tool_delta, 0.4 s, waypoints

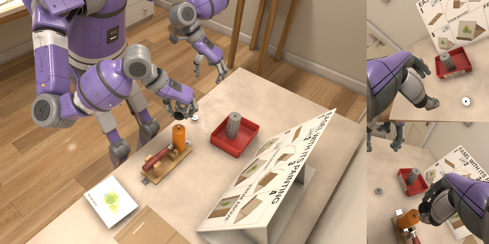R 1 611 599, 1 100 1, 100 -1 1, 25, tips 15 25 124, 25 65 125, 5 66 125, -10 43 56. L 98 617 785, 0 100 0, -94 0 34, 60, tips 15 -9 124, 24 -84 125, 6 -84 125, -10 -40 66. Base. Camera 803, 1 74 68, 100 -2 0

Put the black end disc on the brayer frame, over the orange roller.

R500500508500500500485t501513497i498493498m500494498r500499501 L500500500t500501500i500500500m500500500r500500500
